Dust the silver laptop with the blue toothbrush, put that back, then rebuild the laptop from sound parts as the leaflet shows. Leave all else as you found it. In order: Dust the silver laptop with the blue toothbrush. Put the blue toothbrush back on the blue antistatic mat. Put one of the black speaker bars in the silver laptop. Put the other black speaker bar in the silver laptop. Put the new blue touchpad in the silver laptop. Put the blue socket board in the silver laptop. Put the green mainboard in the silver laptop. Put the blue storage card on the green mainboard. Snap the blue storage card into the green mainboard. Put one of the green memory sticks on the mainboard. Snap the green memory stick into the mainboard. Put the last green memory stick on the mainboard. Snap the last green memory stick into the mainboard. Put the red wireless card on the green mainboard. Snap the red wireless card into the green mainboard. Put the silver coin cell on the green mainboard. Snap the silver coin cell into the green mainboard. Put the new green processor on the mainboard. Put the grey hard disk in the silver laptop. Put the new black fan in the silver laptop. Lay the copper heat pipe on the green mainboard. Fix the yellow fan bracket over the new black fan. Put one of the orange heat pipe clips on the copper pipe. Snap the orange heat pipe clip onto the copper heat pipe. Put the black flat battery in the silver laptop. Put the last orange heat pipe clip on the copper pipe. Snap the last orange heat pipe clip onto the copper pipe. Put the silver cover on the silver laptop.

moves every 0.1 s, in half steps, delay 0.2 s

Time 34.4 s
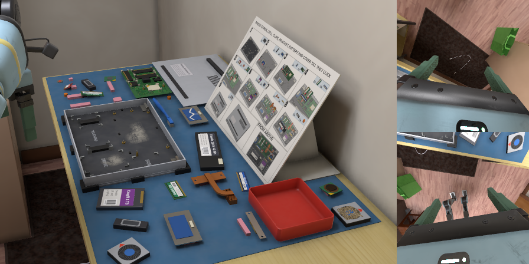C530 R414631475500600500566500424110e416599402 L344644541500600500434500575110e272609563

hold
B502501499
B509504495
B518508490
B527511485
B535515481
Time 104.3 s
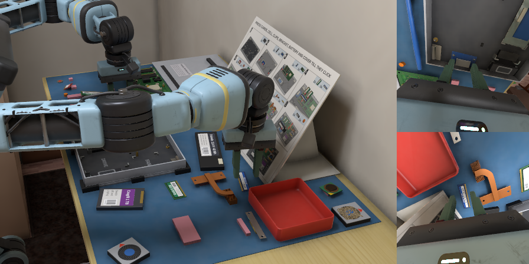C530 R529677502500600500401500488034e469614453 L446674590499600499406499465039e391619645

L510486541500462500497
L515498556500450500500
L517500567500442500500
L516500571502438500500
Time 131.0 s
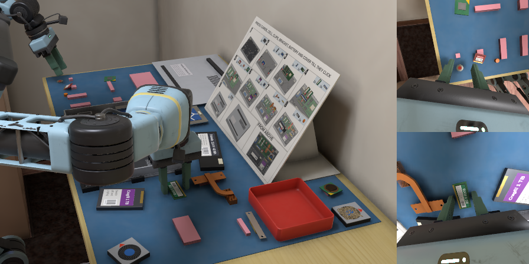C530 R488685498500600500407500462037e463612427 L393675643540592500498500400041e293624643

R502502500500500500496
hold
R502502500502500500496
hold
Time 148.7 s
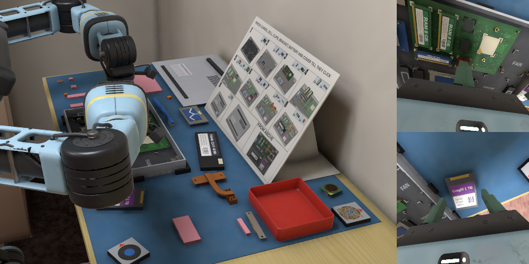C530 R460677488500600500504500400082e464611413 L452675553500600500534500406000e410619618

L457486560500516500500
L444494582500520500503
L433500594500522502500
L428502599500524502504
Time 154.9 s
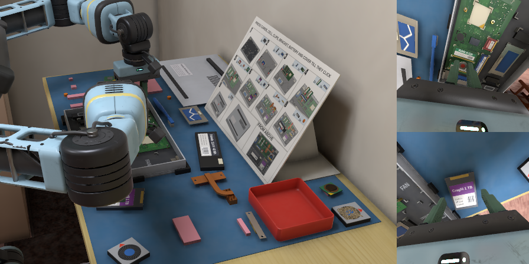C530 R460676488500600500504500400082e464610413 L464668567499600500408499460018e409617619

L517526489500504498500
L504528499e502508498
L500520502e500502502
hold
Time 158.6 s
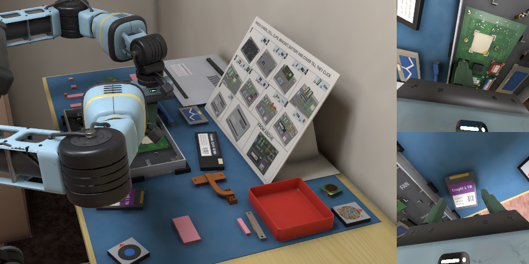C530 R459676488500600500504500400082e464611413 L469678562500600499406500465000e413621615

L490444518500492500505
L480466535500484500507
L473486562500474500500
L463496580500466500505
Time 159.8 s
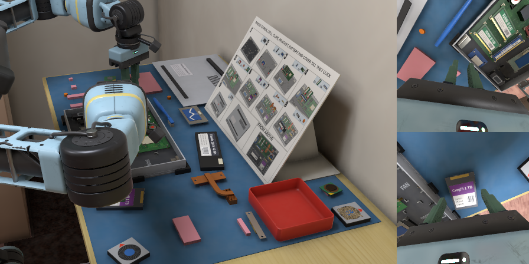C530 R460676488500600500504500400082e464611413 L450668603500600499445499416028e379617641

L451500598500458500500
L450500602502456500505
L452500600502456500500
L453500596502456500503e441498510
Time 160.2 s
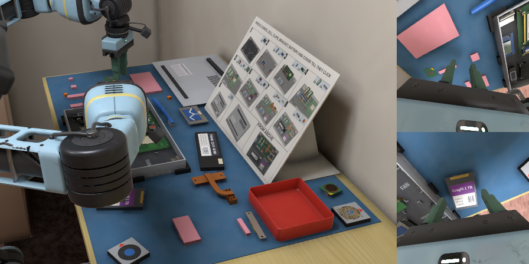C530 R460676488500600500504500400082e464611413 L441668622500600499471499404033e367618646

L458502585500462500500e452496506
L464504572500468500500
L476516548502478500500
L486530530502488500500
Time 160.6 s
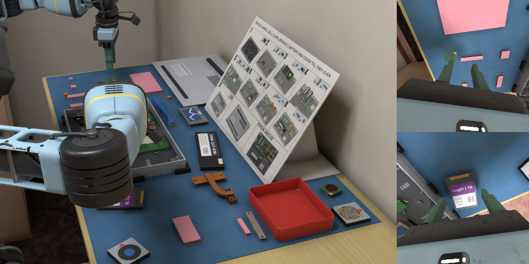C530 R460676488500600500504500400082e464611413 L430668645500600499505499400041e352618648

L493534513
L497532504
L500518500
L500506500500500500500
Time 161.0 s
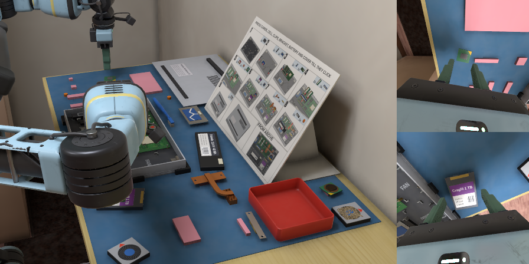C530 R460676488500600500504500400082e464611413 L427674650500600500513500401041e350620649

hold
hold
L502500498500494500500
L502500498500484500503
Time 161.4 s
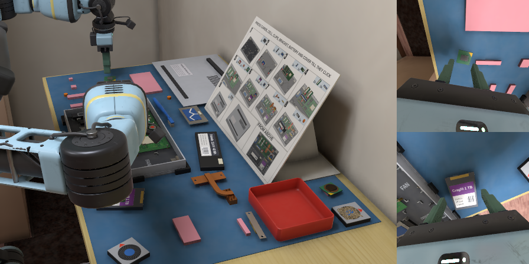C530 R460676488500600500504500400082e464611413 L427676650500600500513500401041e350620649

L500500500500470500500
L500500500500458500500
L502500500500444500500
L502500498500432500500
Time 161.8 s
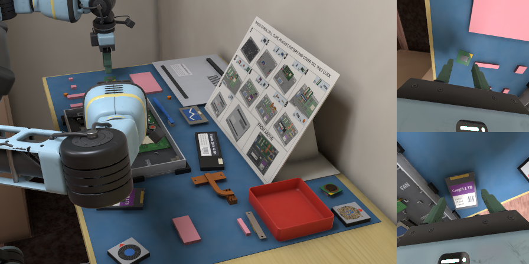C530 R460676488500600500504500400082e464611413 L428676650500600500529500404044e350621648

L502500498500426500500
L502500498500426500503e500496500
L502500500500426500500
L502500500500426500500
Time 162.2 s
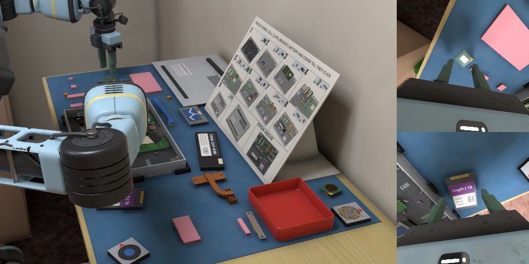C530 R460676488500600500504500400082e464611413 L428676650500600500571500430047e351621648

L502500500502428500500
L502500500502430500500
L502500498500438500500
L502500500500448500500e500494500
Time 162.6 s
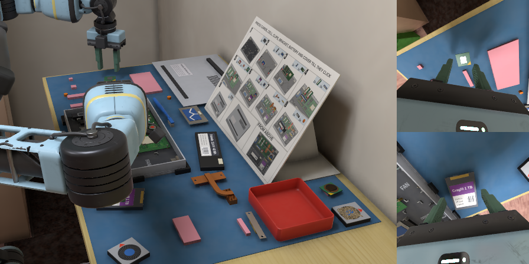C530 R460676488500600500504500400082e464611413 L429676650500600500599500483047e351621648

L500500500500464500500
L500500500500478500500
L500500500500490500500
hold
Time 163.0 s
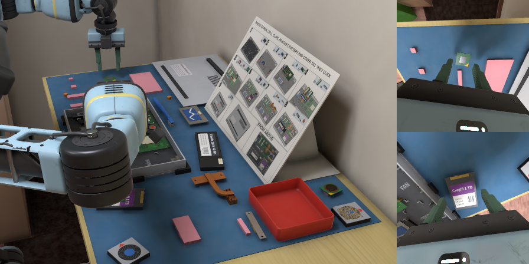C530 R460676488500600500504500400082e464611413 L429676650500600500599500511047e352620648

hold
L500508500
L500518500
L500530500500500498500
L500536500
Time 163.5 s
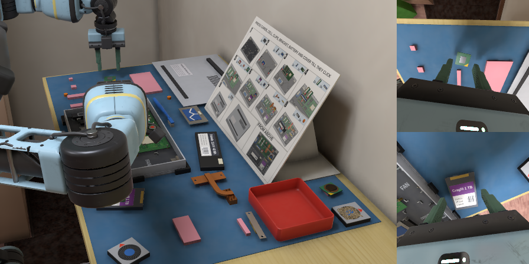C530 R460676488500600500504500400082e464611413 L429676650500600500599500513047e352620648

L500532500
L500520500500500500496
hold
L500502500500500500496
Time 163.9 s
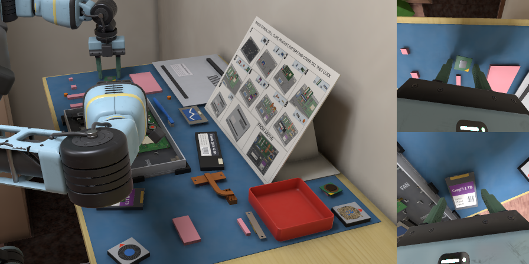C530 R460676488500600500504500400082e464611413 L429683650500600500599500513045e352622648

hold
L500500500500500500496
hold
L500500500500500500496
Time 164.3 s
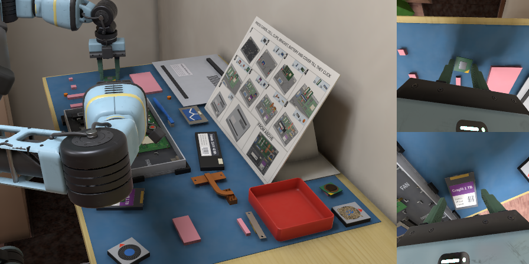C530 R460676488500600500504500400082e464611413 L429684650500600500599500513039e352622648

hold
L500498500
L500488500
L500476500
L499472506
L498478512
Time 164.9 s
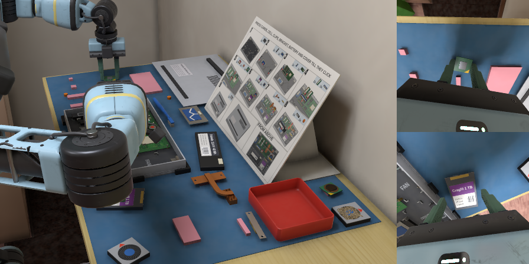C530 R460676488500600500504500400082e464611413 L429682650500600500599500513036e351622648

L498500512
L499522506
L500528502
L500520500500500500510
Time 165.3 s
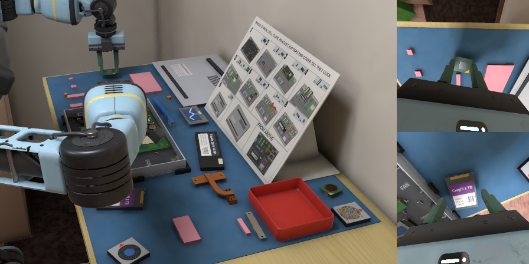C530 R460676488500600500504500400082e464611413 L429679652500600500599500513036e351621648

L500510500500500500507
hold
hold
L500498500
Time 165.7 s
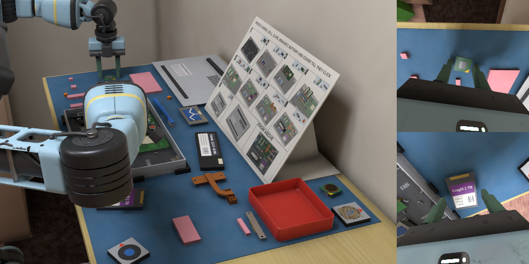C530 R460676488500600500504500400082e464611413 L428683652500600500599500513046e351623648

L500486500
L500474500500502500500
L500468500500514500500
L500470500500528500500
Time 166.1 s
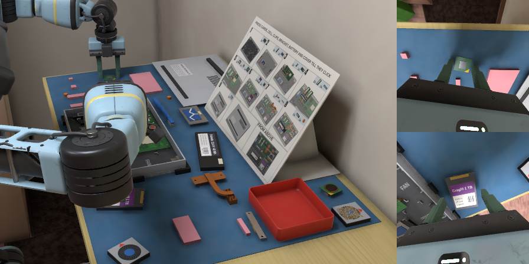C530 R460676488500600500504500400082e464611413 L428682652500600500599500513043e351622648

L500482500500548502500
L500492500500564502503e500494500
L500498500500574500500e502490500
L500498500500578500500
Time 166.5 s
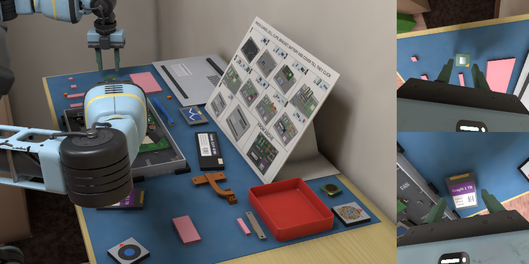C530 R460676488500600500504500400082e464611413 L428677652500600500600500492043e351621648

L500498500500580500500
L500500500500580500500
L500500500500580500500
L500498500500578500503
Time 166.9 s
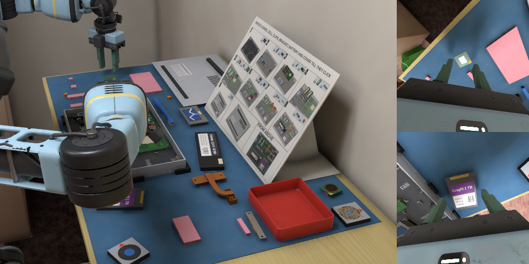C530 R460676488500600500504500400082e464611413 L428676652500600500575500434046e351620648

L500498500500570500500
L500498500500558500500
L500500500500542502500
L500500500500526502500
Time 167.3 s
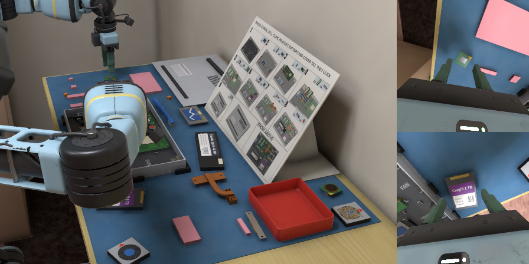C530 R460676488500600500504500400082e464611413 L428676652500600500530500405049e351621648

L500500500500512500500
hold
hold
L500510500500500500500
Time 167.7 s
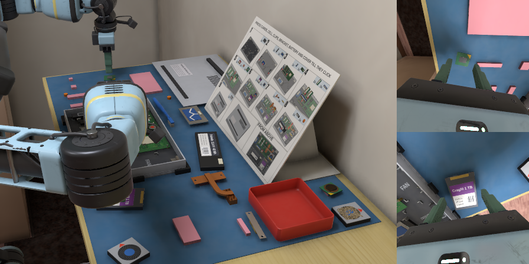C530 R460676488500600500504500400082e464611413 L428676652500600500514500401049e351621648

L500520498
L498530498500502500500
L498534500
L498530502
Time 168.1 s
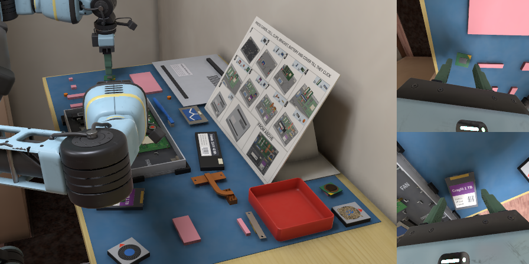C530 R460676488500600500504500400082e464611413 L428679652500600500513500401049e351622648

L500520500500500498496
hold
L500502500500500500496
L500504502500500500496
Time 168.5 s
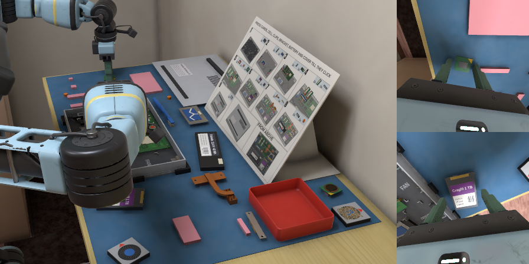C530 R460676488500600500504500400082e464611413 L428684652500600500513500401047e351623648

L500504502500500500496
L500502502500500500496
hold
L500502502500500500496
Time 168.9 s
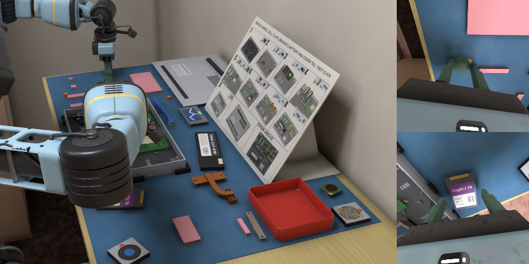C530 R460676488500600500504500400082e464611413 L428684651501600500513500401038e351623648

hold
L500502500502500500496
L500500500
L500490500e502488500
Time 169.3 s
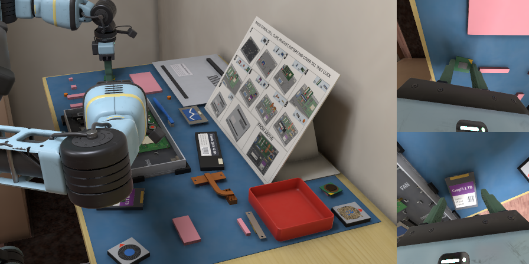C530 R460676488500600500504500400082e464611413 L428684652501600500513499401036e351623648

L500472500
L502444500
L500430498500502500500
L507438487498510500500
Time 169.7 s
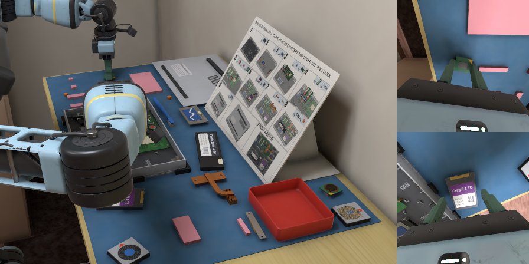C530 R460676488500600500504500400082e464611413 L428680652501600500513500401036e350621649

L512460472500522502500
L520480453500538502500
L525494440500548500500
L527500428500556500500
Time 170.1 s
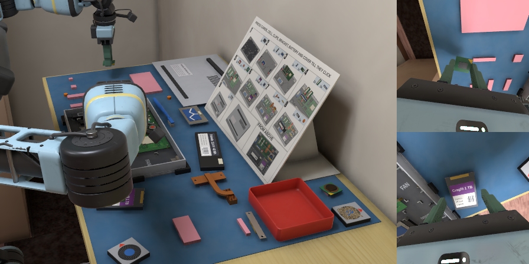C530 R460676488500600500504500400082e464611413 L430668648500600500501500400036e353618648

L531502423500562500500
L531502421498564500500e544494493
L531500423498562500500e545490491
L531498423500562500500
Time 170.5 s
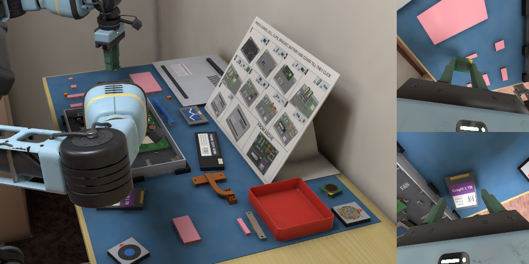C530 R460676488500600500504500400082e464611413 L435668634500600500464501407036e359619648

L531500421500564500500
L531502421500564500500
L533500421500562500500
L533500421500562500500
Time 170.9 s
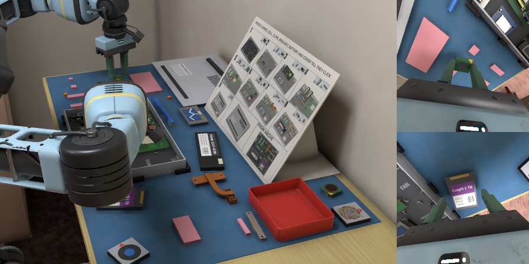C530 R460676488500600500504500400082e464611413 L442668615500600500422500438036e372617644

L531500423498562500500
L531500421498564500500e559492472
L531500423500562500500
L531498423500562500500
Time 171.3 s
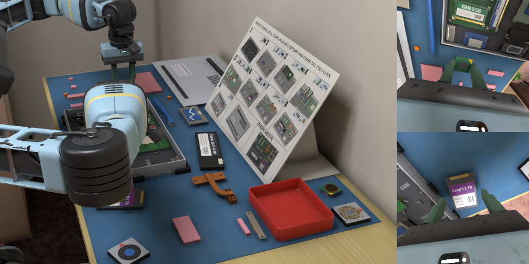C530 R460676488500600500504500400082e464611413 L449668598500600500402500480036e385617639

L531498423500562500500
L531500421500564500500
L531500423500564500500
L531500421500564500500
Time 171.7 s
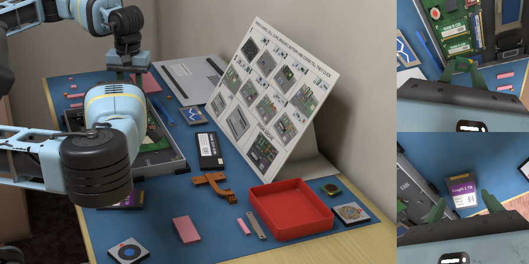C530 R460676488500600500504500400082e464611413 L455668581500600500404500527036e398617630

L533500421500562500500
L533500421500564500500
L530500425500562500500e549494441
L527500430500556500500
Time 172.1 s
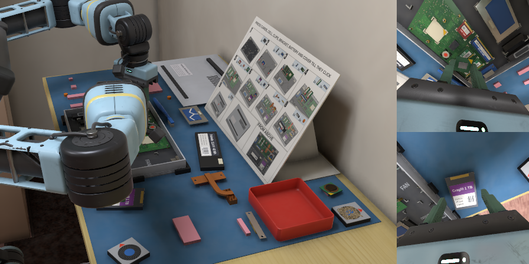C530 R460676488500600500504500400082e464611413 L462668564499600500427500568036e410617619

L523502437500550498500
L518510455498536498500
L512520472498522500500
L507528487500512500500
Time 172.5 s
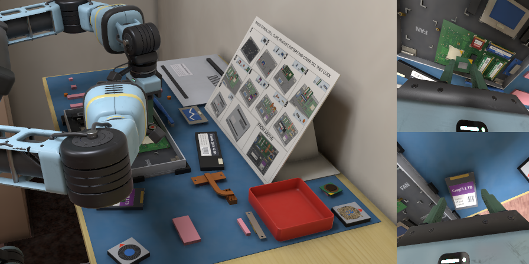C530 R460676488500600500504500400082e464611413 L467669550500600500459500591036e417617608

L501528496
L500518500
hold
hold
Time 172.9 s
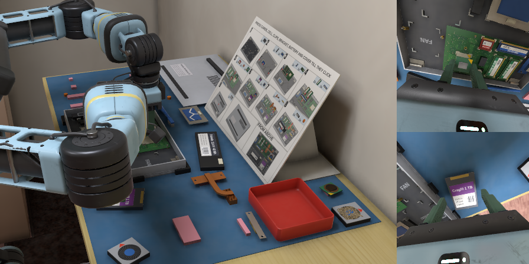C530 R460676488500600500504500400082e464611413 L468674547500600500466500594036e418620607

hold
L500514500498500502500
L500526500
L500526500498500502500
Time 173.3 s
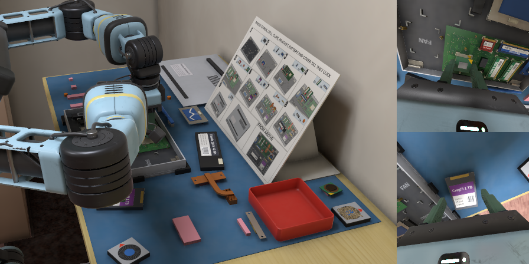C530 R460676488500600500504500400082e464611413 L468675547500600499466501594036e418620607

L500518500
L500510500
hold
hold
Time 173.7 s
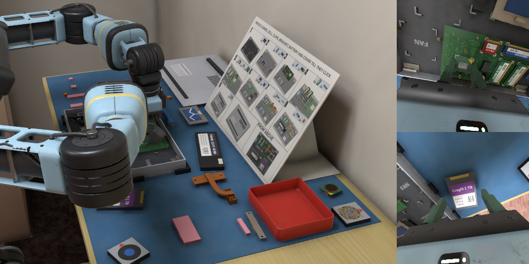C530 R460676488500600500504500400082e464611413 L468679547499600498466501594036e418623607

R496508499 L500500500500500500490
R494518499502502500500
R494528499
R496534501
R498530502 L500500500500498500500
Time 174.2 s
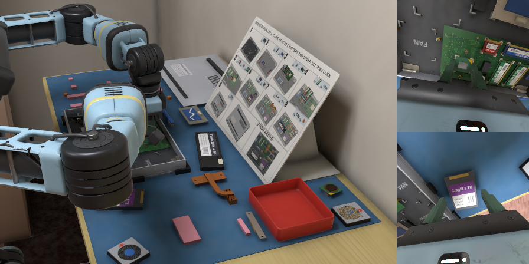C530 R459679488500600500503500400082e464613412 L468679547499600498466501594036e418623607

R500518500500500500460 L500500500500498500510
R500508500500500500460 L500500500500500500506
R500502500500500500460
R500502500500500500490
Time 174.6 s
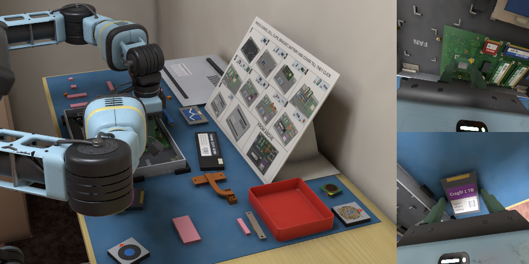C530 R459684488500600500503500400070e464615413 L468679547499600498466501594044e418623607

R500500500500500500490 L500498500
R500490500500500500490 L500488500
R500474500 L500474500500498500500
R500450500 L500454502500496500500
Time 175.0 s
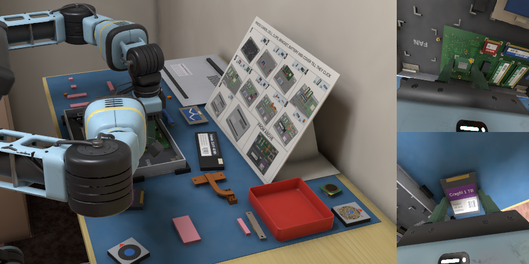C530 R459684488499600500503500400069e464615413 L468679547499600498466501594042e418623607

R498434502e494462499 L501444506500490500500e500484500
R493440513500496500500 L503458517500478500500e494476509
R488456528500492500500 L502484527500462500497e491480514
R479478551498486500500 L504496538500446500500e488490520
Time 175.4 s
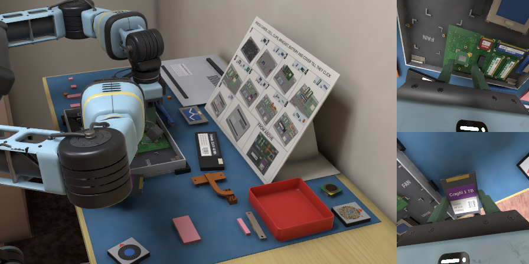C530 R458672489500600501504501400069e464609413 L468669549499600498458501591042e417618608

R472490574498480500500 L505498546500436500500e485496523
R462500592500476500500 L508500551500430500500e483496525
R459500600502474500500 L508500551500430500500
R460500592500474500500 L506500550500428500500
